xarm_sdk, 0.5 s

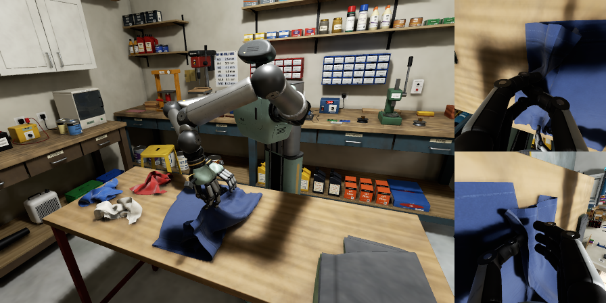R 337 103 887, -38 60 -70, -38 59 71, 17, tips 0 -19 145, 23 14 147, 0 16 146, -23 14 147. L 533 281 985, -13 21 -97, 51 -82 -25, 0, tips 0 -5 140, 23 8 141, 0 -17 150, -23 9 140. Base. Camera 850 921 1463, -49 -79 -37, -84 55 -5
right.set_servo_cartesian([337.3, 103.2, 887.2, 134.8, 0.1, -147.3])
right.set_gripper_position(114)
right.move_thumb(0.0, -18.7, 144.7)
right.move_index(23.0, 14.0, 147.1)
right.move_middle(0.0, 15.9, 146.5)
right.move_ring(-23.0, 14.0, 147.0)
left.set_servo_cartesian([532.5, 281.1, 984.9, -165.5, 0.1, 32.0])
left.set_gripper_position(0)
left.move_thumb(0.0, -4.5, 139.8)
left.move_index(23.0, 8.5, 140.5)
left.move_middle(0.0, -17.4, 149.6)
left.move_ring(-23.0, 8.6, 140.2)
base.move(0.0, 0.0, 0.0)

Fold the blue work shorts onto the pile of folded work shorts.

right.set_servo_cartesian([337.9, 102.1, 885.9, 134.7, 0.1, -147.3])
right.set_gripper_position(1)
right.move_thumb(0.0, -10.2, 144.7)
right.move_index(23.0, 3.9, 146.5)
right.move_middle(0.0, 6.6, 146.5)
right.move_ring(-23.0, 5.0, 146.3)
left.set_servo_cartesian([532.6, 281.2, 984.9, -165.5, 0.0, 32.0])
left.move_thumb(0.0, -19.2, 129.7)
left.move_index(23.0, 9.2, 140.1)
left.move_middle(0.0, 9.7, 138.6)
left.move_ring(-23.0, 8.9, 140.0)
